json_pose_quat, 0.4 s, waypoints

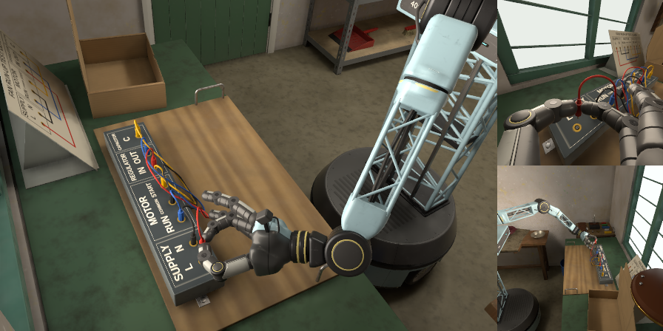R 980 217 125, 71 -66 -24, -68 -73 1, 5, tips 0 -17 158, 30 93 177, 0 11 161, -30 93 177. Camera 1213 660 847, -42 -57 -71, -84 53 7
{"arm": {"position": [0.980, 0.217, 0.125], "rotation": [0.227, 0.733, -0.285, 0.574], "gripper": 0.005, "thumb": [0.000, -0.017, 0.158], "index": [0.030, 0.093, 0.177], "middle": [0.000, 0.011, 0.161], "ring": [-0.030, 0.093, 0.177]}}

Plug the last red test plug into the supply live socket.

{"arm": {"position": [0.978, 0.220, 0.106], "rotation": [0.226, 0.731, -0.286, 0.577], "gripper": 0.000, "thumb": [0.000, -0.008, 0.153], "index": [0.030, 0.095, 0.176], "middle": [0.000, -0.003, 0.153], "ring": [-0.030, 0.095, 0.176]}}
